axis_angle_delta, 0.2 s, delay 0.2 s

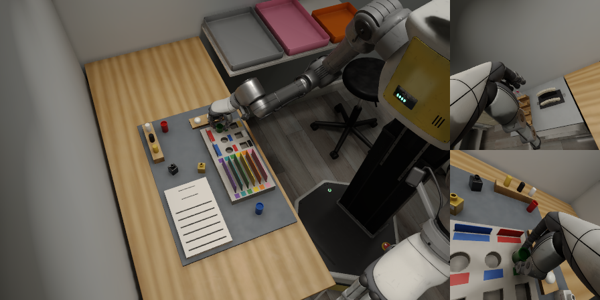R 425 -511 64, 2 0 -100, 69 -72 2, 15, tips 15 28 134, 16 70 136, 7 49 67, -11 46 60. L 648 223 557, 0 0 -100, -100 0 0, 104, tips 9 10 133, 25 -112 135, 7 -113 135, -11 -113 131. Base. Camera 920 198 1156, -34 -46 -82, -81 59 0

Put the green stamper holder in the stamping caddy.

right position: 0.0 0.0 1.1; rotation: -0.84 -0.46 0.28 0.1; gripper: 2.9; thumb: -0.1 -0.9 0.0; index: 0.0 1.2 0.0; middle: -0.1 -0.1 0.6; ring: 0.0 -0.1 0.7
left position: 0.0 0.0 0.0
base: 0.0 0.0 0.0
